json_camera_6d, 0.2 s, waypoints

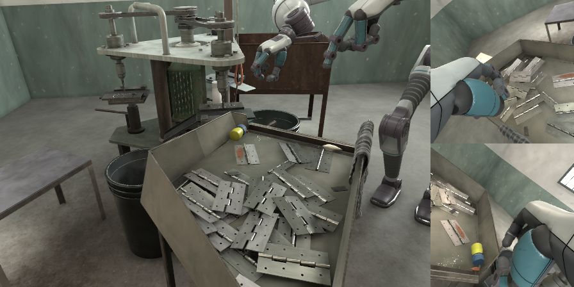R 167 -216 1043, -25 93 27, -77 -2 -63, 10, tips 24 37 133, 26 80 135, 8 54 93. L 324 -187 674, 4 89 46, 89 -23 38, 0, tips 44 -95 117, 40 -136 149, 7 -50 80. Camera 1020, -4 -89 -45
{"right": {"position": [0.167, -0.216, 1.043], "rotation": [0.584, 0.361, -0.727, -0.773, -0.023, -0.634], "gripper": 0.010, "thumb": [0.024, 0.037, 0.133], "index": [0.026, 0.080, 0.135], "middle": [0.008, 0.054, 0.093]}, "left": {"position": [0.324, -0.187, 0.674], "rotation": [-0.445, -0.396, 0.803, 0.895, -0.233, 0.381], "gripper": 0.000, "thumb": [0.044, -0.095, 0.117], "index": [0.040, -0.136, 0.149], "middle": [0.007, -0.050, 0.080]}}

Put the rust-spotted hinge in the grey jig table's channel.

{"right": {"position": [0.167, -0.200, 1.026], "rotation": [0.556, 0.364, -0.747, -0.792, -0.040, -0.609], "gripper": 0.009, "thumb": [0.024, 0.036, 0.133], "index": [0.026, 0.080, 0.135], "middle": [0.008, 0.055, 0.092]}, "left": {"position": [0.323, -0.187, 0.674], "rotation": [-0.444, -0.396, 0.803, 0.895, -0.233, 0.380], "gripper": 0.000, "thumb": [0.044, -0.095, 0.117], "index": [0.040, -0.136, 0.149], "middle": [0.007, -0.050, 0.080]}}
